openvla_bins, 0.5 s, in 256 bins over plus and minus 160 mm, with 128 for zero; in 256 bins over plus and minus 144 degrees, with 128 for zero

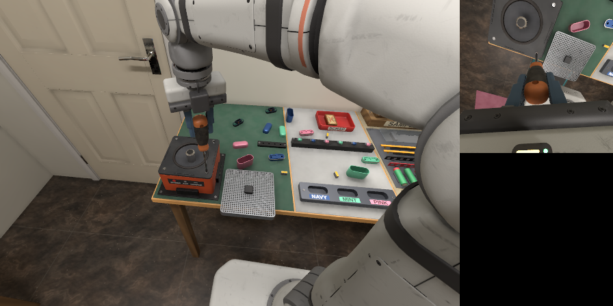R -66 -55 473, 0 67 74, 95 -23 21, 31. Base. Head 8 48. Camera 580, 0 -67 -74

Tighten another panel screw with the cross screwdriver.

125 128 129 128 164 168 50 128 128 128 128 128
